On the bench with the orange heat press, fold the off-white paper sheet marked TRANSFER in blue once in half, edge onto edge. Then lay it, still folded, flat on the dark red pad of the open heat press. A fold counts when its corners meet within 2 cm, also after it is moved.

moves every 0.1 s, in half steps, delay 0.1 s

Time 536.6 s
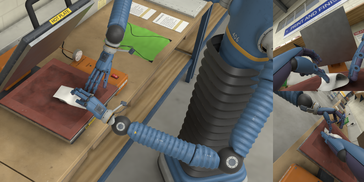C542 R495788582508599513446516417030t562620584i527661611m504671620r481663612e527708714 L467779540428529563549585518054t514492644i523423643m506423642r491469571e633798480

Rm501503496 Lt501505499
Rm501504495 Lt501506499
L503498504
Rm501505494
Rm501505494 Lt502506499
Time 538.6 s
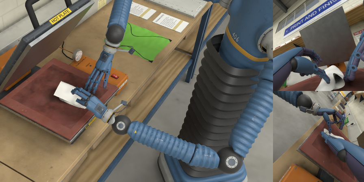C542 R495788582508599513447515417031t562620584i527661611m504673617r481663612e527708714 L467780541428529563549585518056t515494644i523423643m506423642r491469571e633798481

hold
L502494498
L501494496
L499492494
L499492494
L501490494
L501490496
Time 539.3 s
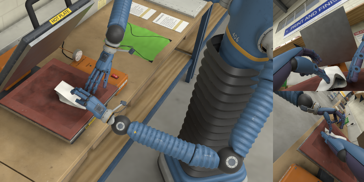C542 R495788582508599513447515417031t562620584i527661611m504673617r481663612e527708714 L466779539428529563549585518056t515494644i523423643m506423642r491469571e633797479

L501490496
L501488496
L501488496
L499488496
L499488496
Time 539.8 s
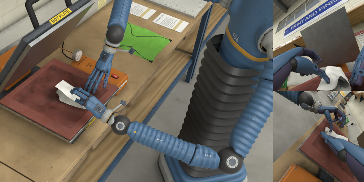C542 R495788582508599513447515417031t562620584i527661611m504673617r481663612e527708714 L466777538428529563549585518056t515494644i523423643m506423642r491469571e632796478

L501486496
R504496507 L501486496
R504494511 L501486496
R505494513 L499486496
R507494513 L499488494
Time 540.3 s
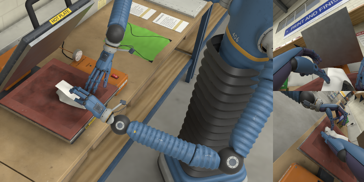C542 R496788584508599513447515417031t562620584i527661611m504673617r481663612e527707716 L466774536428529563549585518056t515494644i523423643m506423642r491469571e632794476

R507494515 L498488492
R505494515 L500488492
R505494513 L500486492
R504494511 L498486490
R504496507 L497484486
